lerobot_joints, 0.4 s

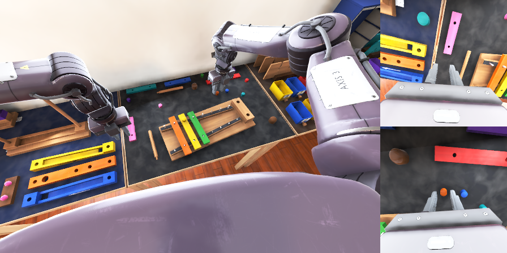R joints 94 22 -126 52 -64 23 -70, 624 -254 791, 0 0 -100, 26 -97 0, 33. L joints 112 45 -121 118 -70 6 -7, 415 189 862, 0 0 -100, 23 -97 0, 30. Torso joints 670. Base. Camera 121 -13 1364, 48 -9 -87, -19 -98 0
{"right_j1.pos": 94.1, "right_j2.pos": 21.6, "right_j3.pos": -126.0, "right_j4.pos": 52.5, "right_j5.pos": -63.5, "right_j6.pos": 23.4, "right_j7.pos": -69.8, "right_grip.pos": 30, "left_j1.pos": 111.7, "left_j2.pos": 45.3, "left_j3.pos": -121.0, "left_j4.pos": 118.2, "left_j5.pos": -69.7, "left_j6.pos": 6.0, "left_j7.pos": -6.5, "left_grip.pos": 27, "t1.pos": 670.1, "forward.pos": 0.0, "left.pos": 0.0, "turn_left.pos": 0.0}

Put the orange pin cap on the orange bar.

{"right_j1.pos": 92.2, "right_j2.pos": 20.7, "right_j3.pos": -126.3, "right_j4.pos": 50.6, "right_j5.pos": -62.3, "right_j6.pos": 23.4, "right_j7.pos": -70.1, "right_grip.pos": 0, "left_j1.pos": 111.7, "left_j2.pos": 45.3, "left_j3.pos": -121.0, "left_j4.pos": 118.2, "left_j5.pos": -69.7, "left_j6.pos": 6.0, "left_j7.pos": -6.5, "left_grip.pos": 27, "t1.pos": 670.1, "forward.pos": 0.0, "left.pos": 0.0, "turn_left.pos": 0.0}
